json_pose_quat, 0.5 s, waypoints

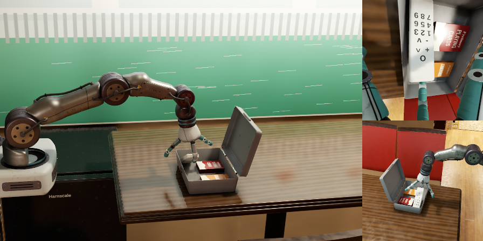R 603 58 1098, 18 2 -98, 89 -42 16, 119, tips 0 -93 106, 81 47 108, -10 6 123. Camera 253 -1485 1830, 18 92 -35, 98 -18 3
{"arm": {"position": [0.603, 0.058, 1.098], "rotation": [0.042, 0.838, 0.537, 0.083], "gripper": 0.119, "thumb": [0.000, -0.093, 0.106], "index": [0.081, 0.047, 0.108], "middle": [-0.010, 0.006, 0.123]}}

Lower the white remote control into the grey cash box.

{"arm": {"position": [0.603, 0.052, 1.086], "rotation": [0.038, 0.838, 0.538, 0.088], "gripper": 0.118, "thumb": [0.000, -0.094, 0.106], "index": [0.080, 0.047, 0.107], "middle": [-0.010, 0.005, 0.123]}}
